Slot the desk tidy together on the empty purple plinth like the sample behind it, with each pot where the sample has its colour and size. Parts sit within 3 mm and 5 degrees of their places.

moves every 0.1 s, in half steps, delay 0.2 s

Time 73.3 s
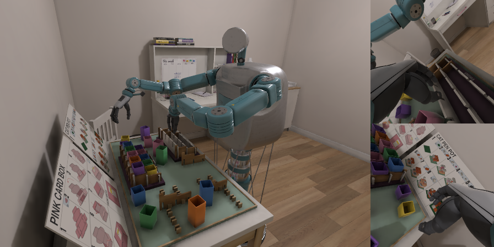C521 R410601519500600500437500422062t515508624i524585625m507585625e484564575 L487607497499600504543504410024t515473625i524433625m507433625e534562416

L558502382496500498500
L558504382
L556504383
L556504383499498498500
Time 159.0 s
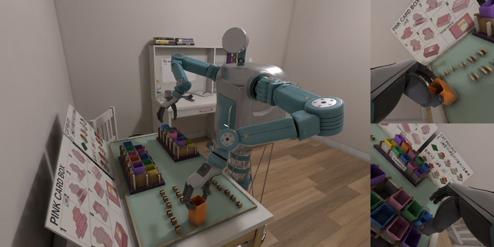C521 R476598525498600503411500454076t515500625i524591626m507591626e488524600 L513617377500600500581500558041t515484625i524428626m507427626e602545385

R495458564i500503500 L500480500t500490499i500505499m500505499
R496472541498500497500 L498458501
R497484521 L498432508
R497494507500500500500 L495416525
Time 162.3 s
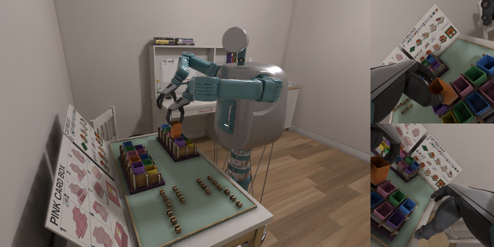C521 R475586542500600500411500454090t515494624i524600626m507599626e504522626 L489594494500600500589500545039t516482625i524428625m507428626e521537433

L500528500499502498500
L500536500
L500540500500500500500
L500542500
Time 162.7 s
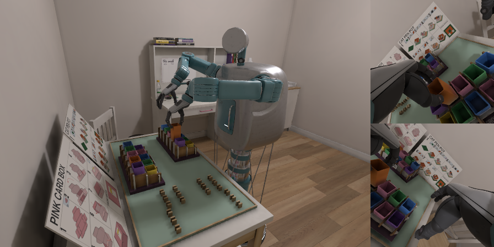C521 R475586542500600500411500454090t515494624i524600626m507599626e504522626 L489598494500600499590500544039t516482624i524428625m507428626e521537434

L500542500
L500542500
L500538500
L501532502
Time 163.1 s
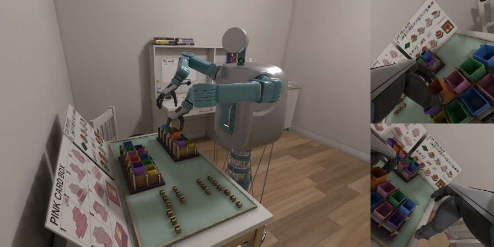C521 R475586542500600500411500454090t515494624i524600626m507599626e504522626 L489607494500600499590500544039t516482624i524428625m507428626e520543434

L500522500
L500510500
hold
hold
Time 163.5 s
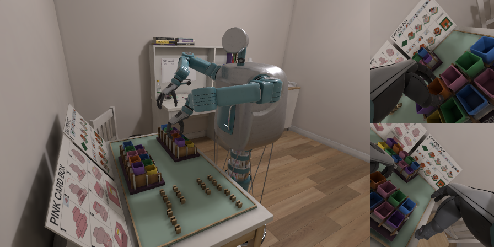C521 R475586542500600500411500454090t515494624i524600626m507599626e504522626 L489613494500600499590500544039t515482624i524428625m507428626e520547435

L500500500t500495500i500502500m500502500
L500502500t499500500i500501500m500501500e500494500
Lt500501500i500499500m500499500
L500500500t500501500i500498500m500498500
L500488500t500502500i500497500m500497500
L501472497t500503500i500497500m500497500
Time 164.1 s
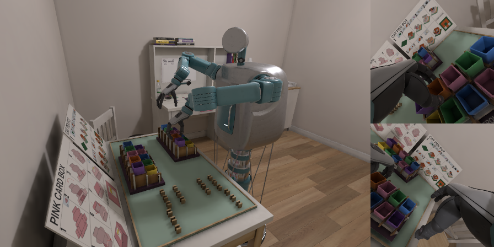C521 R475586542500600500411500454090t515494624i524600626m507599626e504522626 L489613494500600500590500544042t515484624i525427626m507427626e520547435

L503454491t500508500i500491500m500490500
L510440479t500512500i500487500m500486500
L523436448t500515500i499483500m500483499e525456444
L535438419t500516500i499486500m500484499e544454418
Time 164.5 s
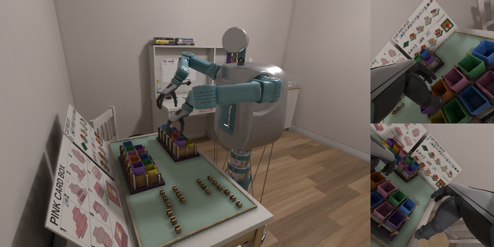C521 R475586542500600500411500454090t515494624i524600626m507599626e504522626 L489608493500600499590500545050t515488624i525422626m507422626e520544434

L544444403t500509500i499490500e560460402
L546452399e571470402
L543458406e578474409
L540462416e580480422
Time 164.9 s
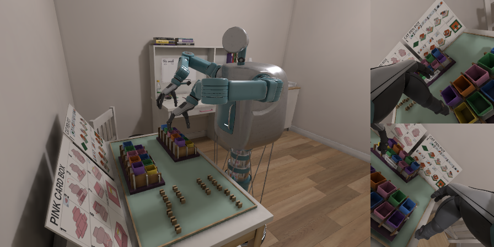C521 R475586542500600500411500454090t515494624i524600626m507599626e504522626 L496595478500600500590500544088t515506625i524403626m507402625e529535418

L529470435500500500500e569484442
L519482456
L509492477
hold
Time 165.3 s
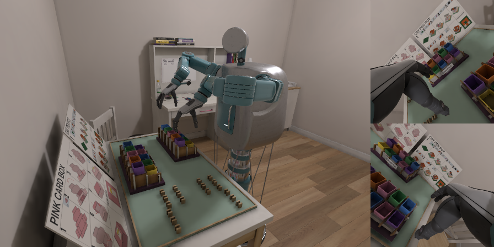C521 R475586542500600500411500454090t515494624i524600626m507599626e504522626 L504587461499600500590500544089t515505625i523401626m507401625e545531401

hold
hold
hold
hold
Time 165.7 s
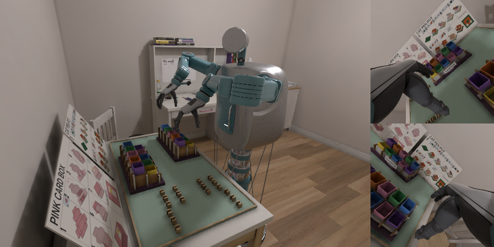C521 R475586542500600500411500454090t515494624i524600626m507599626e504522626 L505586458500600500590500544089t515505625i523401626m507401625e549530399

hold
hold
hold
hold
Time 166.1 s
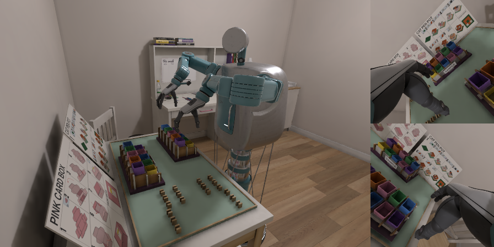C521 R475586542500600500411500454090t515494624i524600626m507599626e504522626 L505586458500600500590500544089t515505625i523401626m507401625e548530399

hold
hold
hold
hold
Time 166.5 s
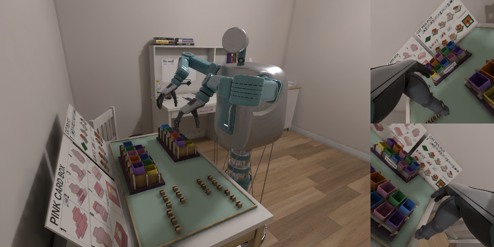C521 R475586542500600500411500454090t515494624i524600626m507599626e504522626 L505586458500600500590500544089t515505625i523401626m507401625e548530399

done
